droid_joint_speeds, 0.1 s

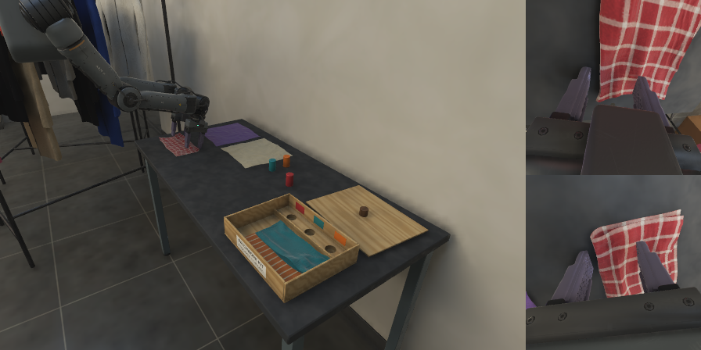R joints 25 -10 -11 53 -9 -94 -67, 488 -79 782, -26 -1 -97, -97 -2 26, 56. L joints 23 -8 -7 56 -22 -95 -56, 482 99 782, -26 0 -97, -97 -2 26, 56. Torso joints 526. Base. Camera 16 -1452 1402, 47 74 -48, 85 -53 1

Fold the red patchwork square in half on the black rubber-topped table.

[-0.11, 0.02, -0.08, 0.18, 0.00, -0.05, 0.05, 0.55, -0.09, 0.01, 0.00, 0.15, -0.02, -0.06, 0.02, 0.55, 0.000, 0.000, 0.000, 0.00]
